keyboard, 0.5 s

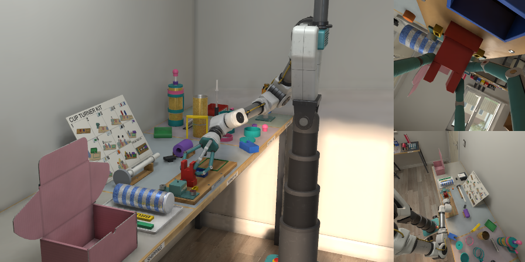R -7 789 2053, -39 38 -84, 90 -1 -43, 41, tips 0 -49 200, 14 8 200, -14 9 199. Base. Camera 869, 0 30 96, 100 0 0

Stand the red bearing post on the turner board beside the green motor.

> z21 thumb 0 -39 2 index 10 16 4 middle -10 15 4
